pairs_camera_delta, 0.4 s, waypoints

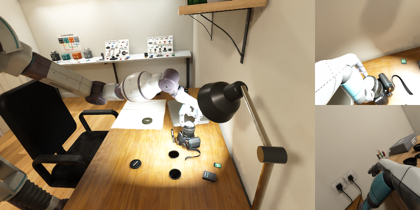R -56 447 94, 86 4 51, 49 21 -85, 119, tips 21 -14 152, 30 130 154, 6 130 155. L 164 89 832, -3 90 43, -96 9 -26, 32, tips 20 -22 153, 22 -92 155, 9 -56 78. Base. Camera 1348, -9 -88 -47

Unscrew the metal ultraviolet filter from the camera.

R: position x=+0 y=+0 z=+0 index index_x=+0 index_y=+0 index_z=+0 | L: position x=+0 y=-1 z=+0 rotation rx=+2.2 ry=-39.3 rz=-18.9 grip=-15 thumb thumb_x=+2 thumb_y=-11 thumb_z=-1 index index_x=+1 index_y=+10 index_z=-1 middle middle_x=+0 middle_y=+0 middle_z=+0 | base forward=+0 left=+0 turn_left=+0.0
